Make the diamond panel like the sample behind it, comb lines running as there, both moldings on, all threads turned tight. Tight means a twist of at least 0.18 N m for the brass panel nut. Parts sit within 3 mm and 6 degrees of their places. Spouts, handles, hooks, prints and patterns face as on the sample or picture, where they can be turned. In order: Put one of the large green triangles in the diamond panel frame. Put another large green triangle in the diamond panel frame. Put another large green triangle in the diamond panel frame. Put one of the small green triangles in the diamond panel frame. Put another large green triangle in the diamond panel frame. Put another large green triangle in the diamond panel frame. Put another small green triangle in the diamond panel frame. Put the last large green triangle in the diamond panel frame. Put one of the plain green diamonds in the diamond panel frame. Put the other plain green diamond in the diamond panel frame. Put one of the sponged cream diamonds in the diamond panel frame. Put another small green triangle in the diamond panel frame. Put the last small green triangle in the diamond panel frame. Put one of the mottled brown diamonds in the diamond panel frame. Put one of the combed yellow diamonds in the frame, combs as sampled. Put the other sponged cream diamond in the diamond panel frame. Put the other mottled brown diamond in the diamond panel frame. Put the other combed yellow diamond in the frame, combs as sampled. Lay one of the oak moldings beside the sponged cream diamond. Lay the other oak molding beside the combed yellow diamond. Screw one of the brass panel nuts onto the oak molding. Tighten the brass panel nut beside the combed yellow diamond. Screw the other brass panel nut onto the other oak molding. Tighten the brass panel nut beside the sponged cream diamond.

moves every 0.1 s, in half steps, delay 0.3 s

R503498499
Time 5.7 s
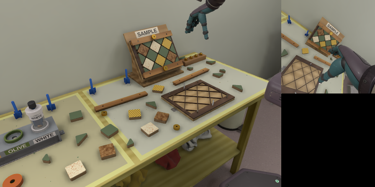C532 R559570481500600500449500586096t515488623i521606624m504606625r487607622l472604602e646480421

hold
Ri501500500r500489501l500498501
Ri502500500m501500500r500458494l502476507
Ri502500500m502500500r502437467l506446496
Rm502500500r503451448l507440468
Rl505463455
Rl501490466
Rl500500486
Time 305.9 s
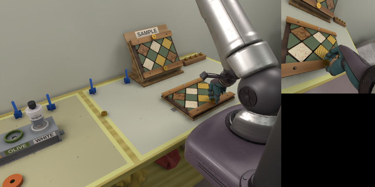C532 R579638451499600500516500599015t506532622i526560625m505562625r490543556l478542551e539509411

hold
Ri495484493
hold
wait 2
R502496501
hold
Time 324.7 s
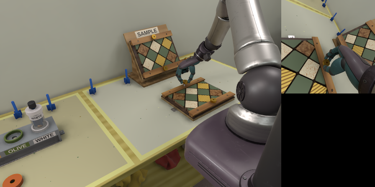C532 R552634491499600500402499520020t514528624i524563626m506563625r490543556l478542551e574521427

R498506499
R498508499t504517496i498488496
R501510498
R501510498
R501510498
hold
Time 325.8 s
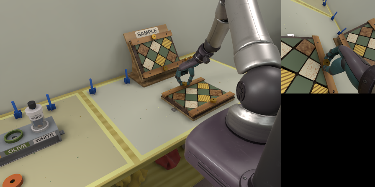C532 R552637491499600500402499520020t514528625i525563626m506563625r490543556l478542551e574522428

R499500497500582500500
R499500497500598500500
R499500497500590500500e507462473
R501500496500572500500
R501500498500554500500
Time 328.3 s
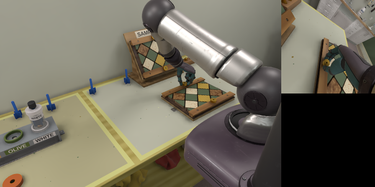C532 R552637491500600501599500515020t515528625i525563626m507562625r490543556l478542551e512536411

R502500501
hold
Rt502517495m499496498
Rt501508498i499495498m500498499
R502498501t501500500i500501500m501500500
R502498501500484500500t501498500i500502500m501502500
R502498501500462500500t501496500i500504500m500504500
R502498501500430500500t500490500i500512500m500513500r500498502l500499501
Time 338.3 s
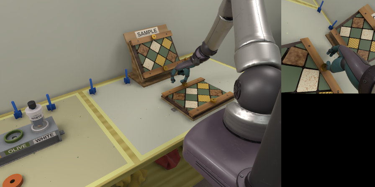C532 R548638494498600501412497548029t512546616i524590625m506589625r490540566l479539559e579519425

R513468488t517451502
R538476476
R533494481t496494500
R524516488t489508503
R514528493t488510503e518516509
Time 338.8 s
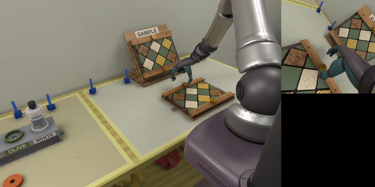C532 R550634492499600501413499549080t529495621i524590625m506589625r490540566l479539560e577516424

R506528496t492506502
R503518499
R501508498
hold
hold
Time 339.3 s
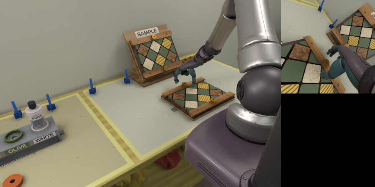C532 R553638491499600500413499549071t515504625i524590625m506589625r490540566l479539560e580518425

hold
R499496497t500503500i500493501m500495501
R499494497501500498500
Ri500494500m500495500
Rt500503500i500496500m500495500
Rt500503500i500495500m500495500
Rt500503500i500495500m500495500
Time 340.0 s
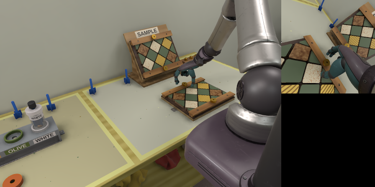C532 R552638491500600500413500549063t515506625i524584626m506585626r490540566l479539560e580518425

Rt500503500i500495500m500495500
Rt500504500i500495500m500495500
Rt500504500i500495500m500495500
Rt500504500i500494500m500495500
Rt500505500i500494500m500494500
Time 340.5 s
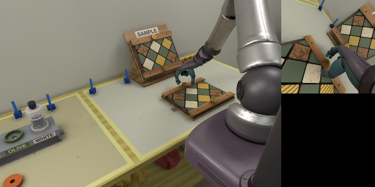C532 R552638491500600500413500549050t515511625i524575626m506576626r490540566l479539560e579518425

Rt500505500i500494500m500494500
Rt500505500i500494500m500494500
Rt500505500i500494500m500494500
Rt500506500i500494500m500494500
Rt500506500i500499500m500499500
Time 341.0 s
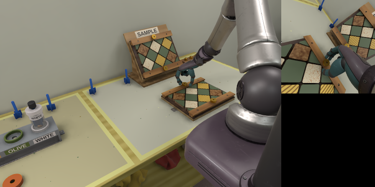C532 R552638491500600500413500549036t515517625i524567626m506568626r490540566l479539560e579518425

R501500496t500506499m500500499
R501500496500502500500t500506499
R501500496500514500500t500506500
R501498498500530500500
R501498498500550500500t501508498i499492498m500494498r500500499l500500499
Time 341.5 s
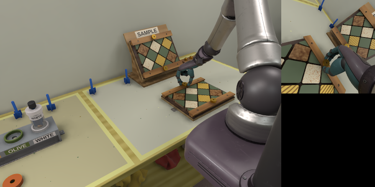C532 R552638491500600501413500549024t515526624i524565626m506565626r490540566l479539560e579518425

R500498500502564501500t502519494i498487496m500489496r500500497l500500497e516480483
R501498498502564501500t503528489i497483494m499485494
R501498496500556500500t504528489i497485495r500500497l501500497
R501498496500536500500t504529488i497484494m499486494r500500497
R501498498r500500497l501501498
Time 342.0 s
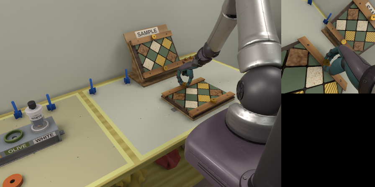C532 R552638491500600501430499572020t515528624i524562625m506563625r490540564l479539558e581515422

Rt504528489i497483494r500500497l500500498
hold
Rr500501497l500500498
hold
R501498498500506500500e513504501
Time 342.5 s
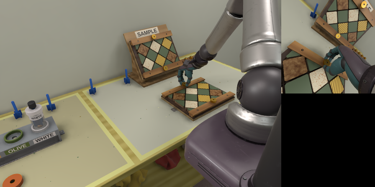C532 R552638491500600501447499585018t514529624i525562625m505563625r491540560l479539554e585514421

R500502496498514499500r499501499l500501499e555516498
R500504494498524499500e616544495
R500500496500540500500e643568493
R501498498500552500500t505528489r500501499l500501499
R502496501502554501500
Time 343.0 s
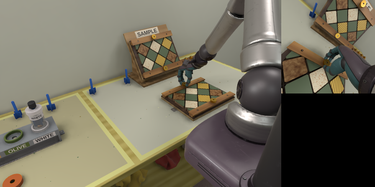C532 R552638491500600500452500588018t514530624i525562625m505563625r490541557l479540552e592516421

R502496501502546501500
R503496499502530501500t507528489r500501499e516520504
hold
hold
hold
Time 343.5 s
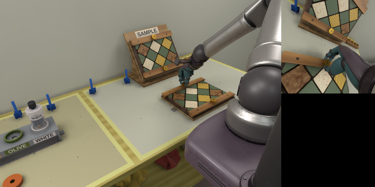C532 R552638491500600500481500598018t512530624i525561625m505563625r490542556l478541551e608526420

Rt508528489
hold
R501498498500508500500
R501498498500518500500
R501498498500530500500
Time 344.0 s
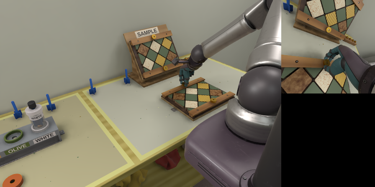C532 R552638491500600501485499599018t513530624i525562625m505563625r490543556l478541551e608527420

R501498498500542500500t508529489i496483494
R501498498500548500500
R501498498500546500500
R501498498501534498500
Rt510529488i495483493
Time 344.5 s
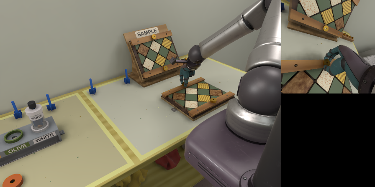C532 R552638491499600501506499600018t513530624i526561626m505563625r490543556l478541551e606528422

hold
R503498497500504500500
R503498497t512529488
hold
hold
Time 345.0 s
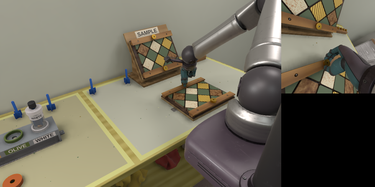C532 R552638491500600501520499598018t512530624i524561626m505563625r490543556l478541551e603528424

R503498497498512499500
R503498497498524499500
R503498497500538500500
R503498497500548500500e472512517
R503498497500548500500t512529488
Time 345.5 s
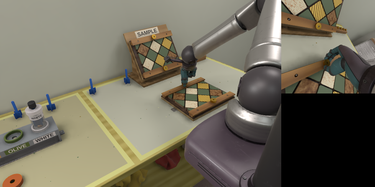C532 R552638491500600501524499597018t513530624i524562626m505563625r490543556l478541551e602528424

R503498497500542500500
R501498496500528500500
R501498496t515530488i496482493m500487495
hold
hold
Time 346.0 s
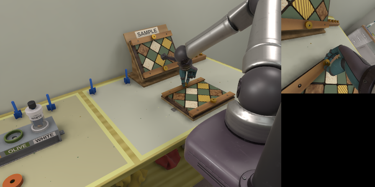C532 R552638491500600501551499586018t511529624i524562626m505563625r490543556l478541551e597530427

R501498498498512499500
R501498498498524499500
R501498498498540499500t516530487e476516516
R501498498500548500500
R501498498500548500500
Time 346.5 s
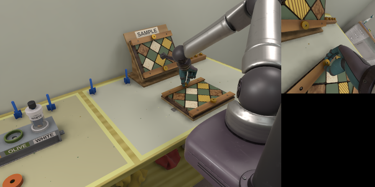C532 R552638491500600501558499582018t511530624i524562626m506563625r490543556l478541551e596531428

R501498496500542500500t518530487
R501498496500528500500
R500498496500516500500
hold
hold
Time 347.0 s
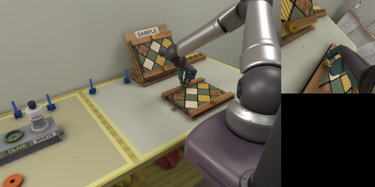C532 R552638491500600501577499563018t509530623i524561626m506563625r490543556l478541551e590534431

hold
Rt511516496i498491497m500493497
R501496496t501500500i500499500m500499500
Rt500498500i500502500m500502500
R501494496t501496500i500504500m500504500
R499488497500500500500t503491500i500512499m500510499r500499502l500499501
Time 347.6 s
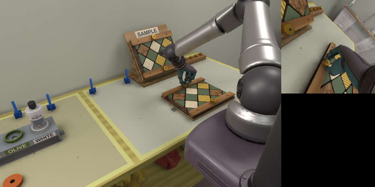C532 R552638491500600501580499560020t508528624i524562626m506564626r490543556l478541551e590534431

R499476497500494500500t505480501i499523499m500520500r500497503l501497503
R501460496500484500500t505484501i499519500m500516500r500498506l501498505e517474483
R504446495500470500500i499509500r500499504e533460470
R512438492500450500500t502498500i500501500r500500503e552448456
R520436487500430500500r500500502l500500502e569438441
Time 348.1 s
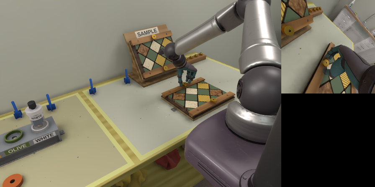C532 R552635491500600501578499562057t513511625i524584625m506582626r490540559l479539554e591531430

R530440478500416500500r500500502e586434425
R539444473500406500500r500500502l500500502e595438413
R545448468500400500500r500500502e597446403
R548452467500400500500r500500502l500500502e591456401
R545462468500410500500r500500502e568462411
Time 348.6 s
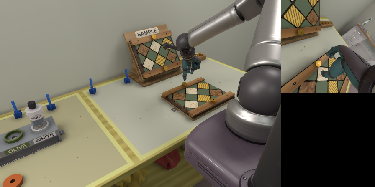C532 R557623488500600500540499592060t515509625i524585625m506585625r490540564l479539558e605519417

R539470473500424500500e540462428
R535476477499434502500
R534478479502438501500
R536478480502440501500
R537478478502438501500e623606450
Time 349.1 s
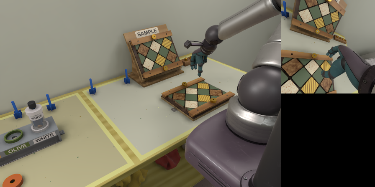C532 R565615482501600500478501598060t515509625i524585625m506585625r490540566l478539559e618511400

R538478474500436500500e625634451
R541478473500430500500
R539478473502430501500
R534482475502438501500
R525486480500450500500
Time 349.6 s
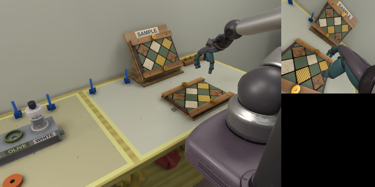C532 R573611477501600500438500579060t515509625i524585625m506585625r490540566l478539559e641530389

R519490486500464500500
R510494491500476500500
hold
hold
hold
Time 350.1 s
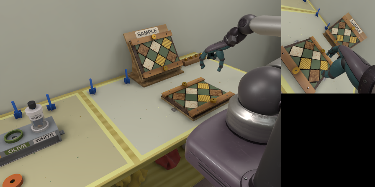C532 R579608474500600501415499553060t515509625i524585625m506585625r490540566l478539559e648546386

hold
hold
hold
hold
hold
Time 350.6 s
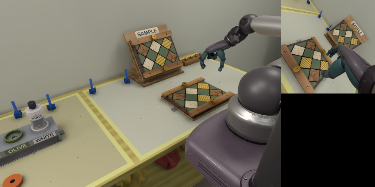C532 R579608474500600501414499551060t515509625i524585625m506585625r490540566l478539559e648546386

hold
hold
hold
hold
hold
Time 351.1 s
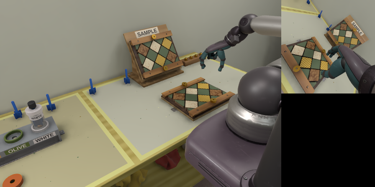C532 R579608474500600501414499551060t515509625i524585625m506585625r490540566l478539559e648546386

done
